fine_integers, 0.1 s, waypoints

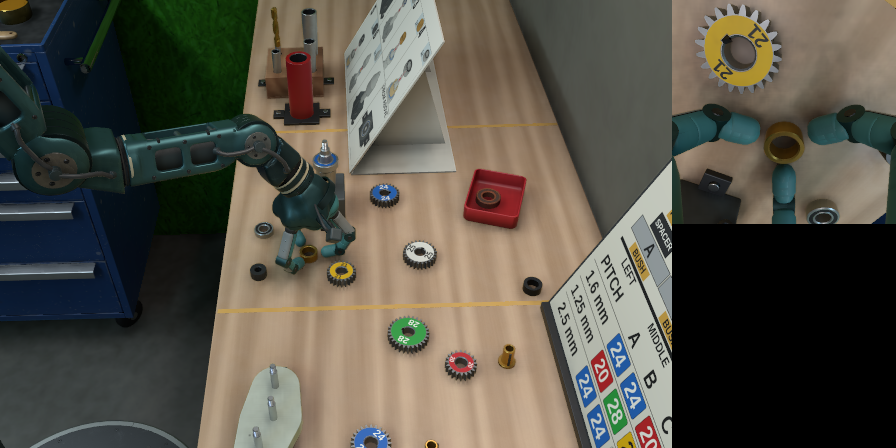R 504 -57 3, 0 0 -100, -88 47 0, 39, tips 0 -28 136, 24 14 136, -24 14 137. Base. Camera 182 -833 858, 32 66 -68, 89 -46 -3
50407,-5724,273,16190,-26869,-20,3946,0,-2822,13645,2410,1391,13624,-2428,1402,13667,0,0,0

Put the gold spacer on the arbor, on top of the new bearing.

50407,-5724,-327,16253,-26971,-73,3850,0,-2788,13558,2317,1357,13536,-2372,1339,13594,-69,0,8
